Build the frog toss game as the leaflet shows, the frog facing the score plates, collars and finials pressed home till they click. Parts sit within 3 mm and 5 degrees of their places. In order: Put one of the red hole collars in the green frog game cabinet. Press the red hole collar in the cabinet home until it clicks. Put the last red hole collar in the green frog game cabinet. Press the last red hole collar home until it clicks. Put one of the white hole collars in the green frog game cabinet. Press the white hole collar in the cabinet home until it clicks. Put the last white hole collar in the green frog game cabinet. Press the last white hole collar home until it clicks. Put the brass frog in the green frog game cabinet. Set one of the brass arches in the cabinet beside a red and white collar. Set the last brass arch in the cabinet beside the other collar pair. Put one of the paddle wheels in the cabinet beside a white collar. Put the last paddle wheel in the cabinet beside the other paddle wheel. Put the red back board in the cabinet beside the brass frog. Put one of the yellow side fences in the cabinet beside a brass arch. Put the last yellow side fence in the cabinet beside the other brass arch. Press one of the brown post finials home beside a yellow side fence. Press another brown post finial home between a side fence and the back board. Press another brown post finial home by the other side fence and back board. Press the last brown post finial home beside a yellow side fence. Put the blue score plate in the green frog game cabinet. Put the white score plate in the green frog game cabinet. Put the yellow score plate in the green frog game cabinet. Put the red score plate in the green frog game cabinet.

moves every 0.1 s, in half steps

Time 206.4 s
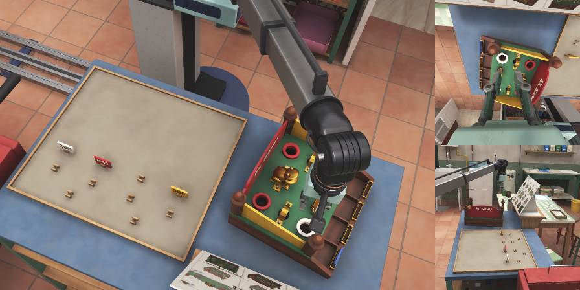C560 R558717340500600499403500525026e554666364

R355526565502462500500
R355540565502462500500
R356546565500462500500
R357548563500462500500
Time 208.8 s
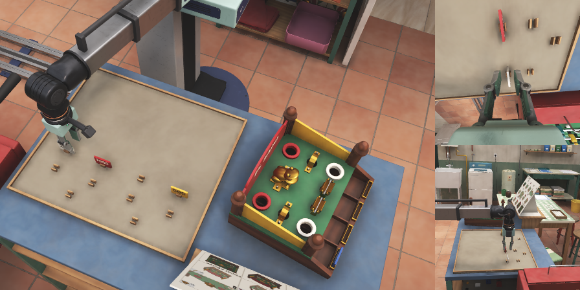C560 R410765404501600500457500410026e423710425

R460512518500490502500
R471508513500494502500
R482506509500496500500
R491504504
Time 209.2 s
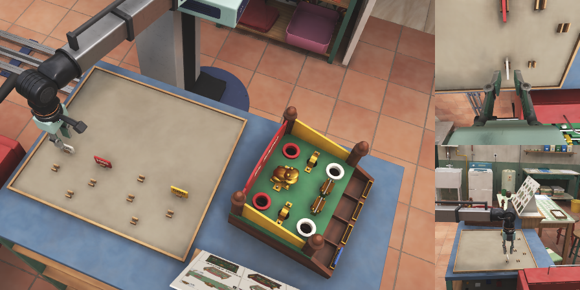C560 R404767407500600500462500408026e418711428

hold
hold
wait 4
R500518500
R500538500
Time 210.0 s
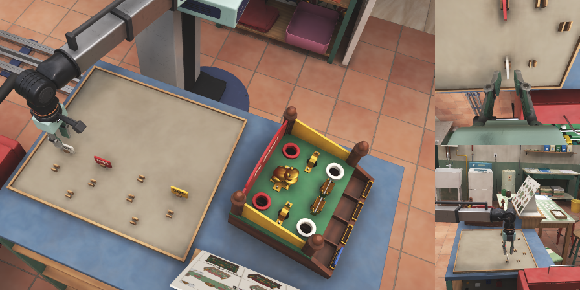C560 R403767407500600500462500407026e417712428

R500548498
R500544498
R500534500
R500526500
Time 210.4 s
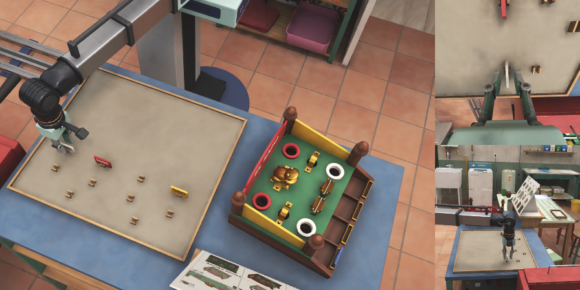C560 R403775407500600500462500407026e417719427

hold
hold
hold
R500500500500500500474
hold
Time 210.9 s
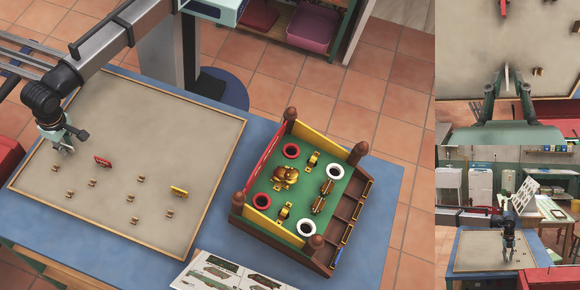C560 R403777407500600500462500407026e417720428

hold
hold
hold
hold
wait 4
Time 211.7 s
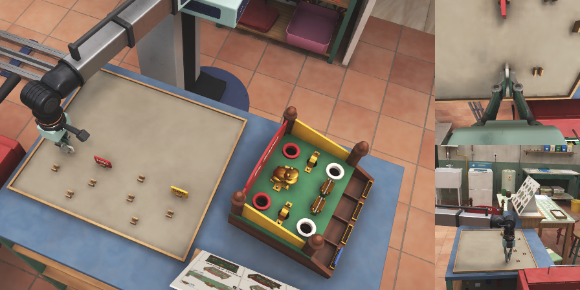C560 R403777407500600500462500407004e417721428

R500478500
R504452499500502500500
R526418493500508500500
R553398482500514500500
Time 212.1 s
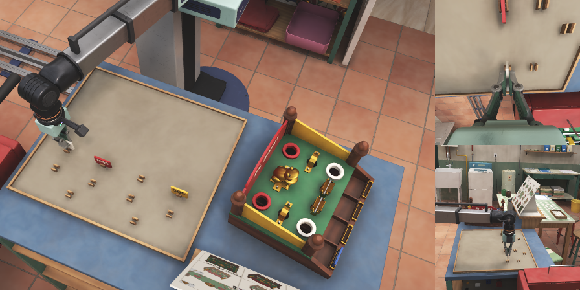C560 R405767406500600500460500409004e419714427

R585394470500520500500
R611402463502526500500
R629418458502532500500
R638430454500534500500
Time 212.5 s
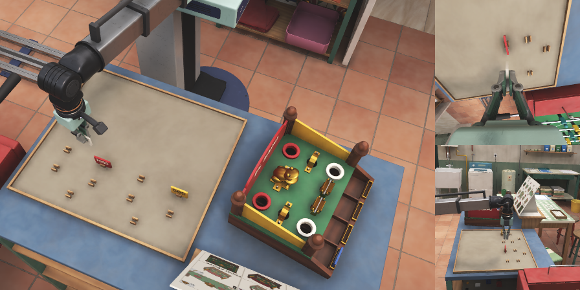C560 R425751400499600500445500416004e435699422

R642440451500536500500
R644446451500536498500
R645450449500538498500
R646456452498538498500
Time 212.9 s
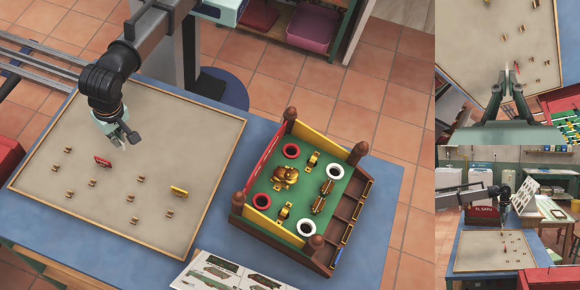C560 R451741391500600500428500431004e457690415

R647460450498538500500
R649462450500538500500
R649464448500538498500
R649466448500538498500
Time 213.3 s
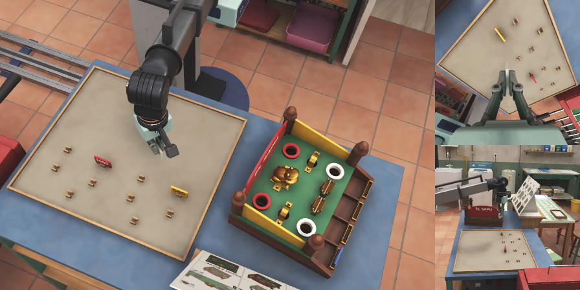C560 R477734383499600500414500450004e480684407

R649468450500538498500
R651468450500538500500
R651472449498538500500
R651474449498538500500
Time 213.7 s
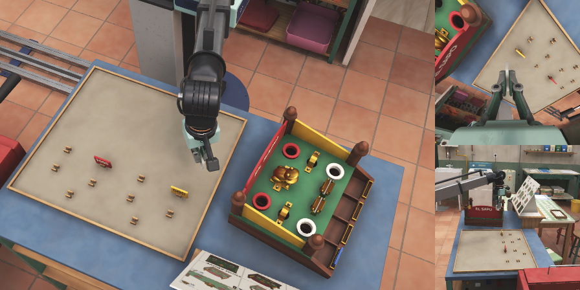C560 R504729374499600500404499471004e503679399

R651478449498538498500
R651480449500538498500
R653484449500538498500
R653486449500538500500
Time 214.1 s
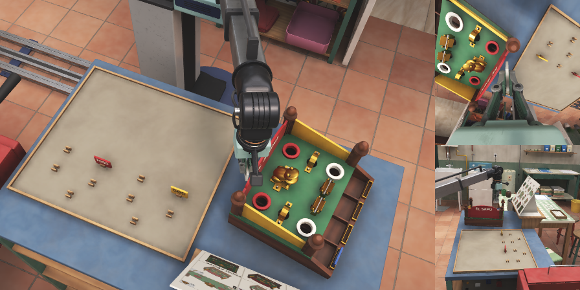C560 R531725365500600500400500494004e527675390

R653494449500538500500
R653500447498538500500
R653510447498540498500
R651518449498540498500
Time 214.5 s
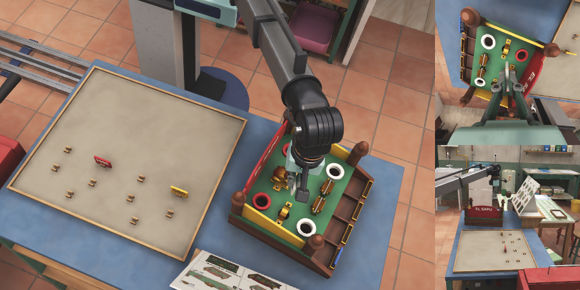C560 R558726356499600500402499518004e551675381

R649530450500538498500
R644544451500536500500
R636564454500534500500
R625586458500532500500
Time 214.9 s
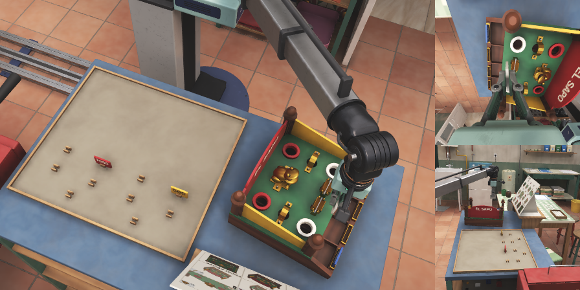C560 R584734348499600500408499539004e574681372

R603608465500526498500
R581620473498520498500
R552612484498514498500
R530596492
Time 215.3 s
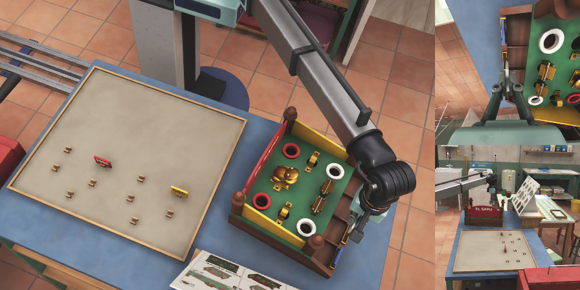C560 R597754343500600500414500550004e588698367

R515570497
R505550497
R500534498
R500522500
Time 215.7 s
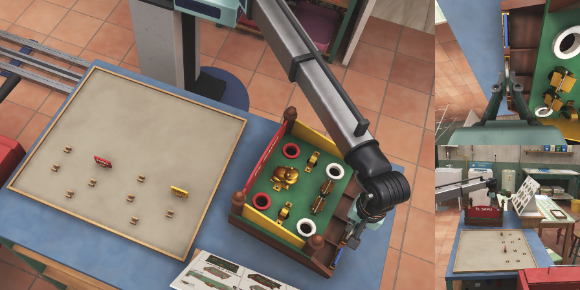C560 R598763343500600500414500551004e590708366

R500512500
R500506500
hold
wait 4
R500502500
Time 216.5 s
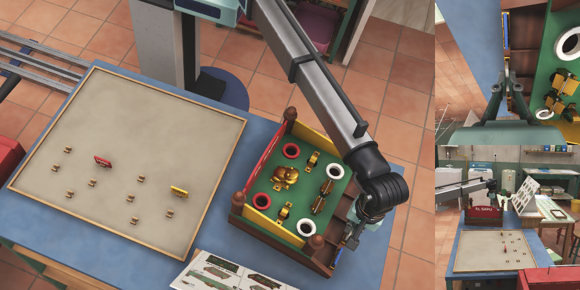C560 R598764343500600500414500551004e590709366

R500506500
R500510500
R500512500
R500514500
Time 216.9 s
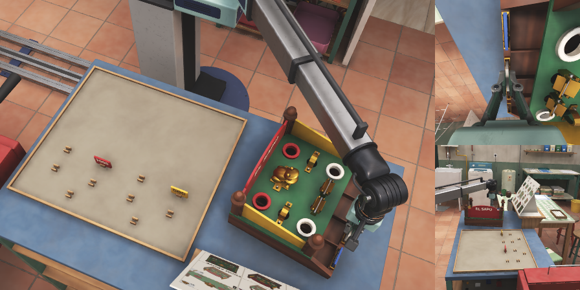C560 R598766343500600500414500551004e590710366

R500514500
R500512500
R500512500
R500512500
